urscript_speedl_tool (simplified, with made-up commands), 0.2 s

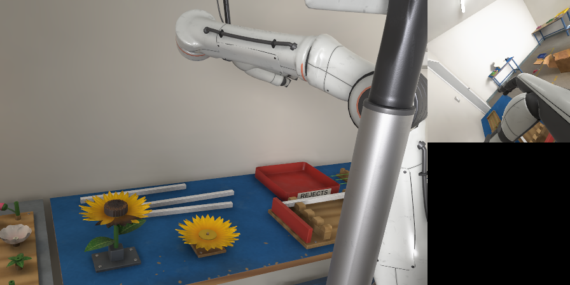R 199 152 1062, 40 28 87, 90 3 -43, 136, tips 22 -15 175, 34 145 178, 9 149 178, -14 57 97, -30 55 86. Base. Camera 659, 3 35 94, 100 -8 0

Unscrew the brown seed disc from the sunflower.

speedl(in_tool([-0.065, -0.127, 0.003, 0.34, 0.09, -1.04]), a=5)
rq_move(32)
set_thumb([0.001, 0.056, 0.001])
set_index([-0.001, -0.042, 0.000])
set_middle([0.000, -0.045, 0.000])
set_ring([0.000, 0.000, 0.000])
set_little([0.000, 0.000, 0.000])
set_base([0.000, 0.000, 0.00])
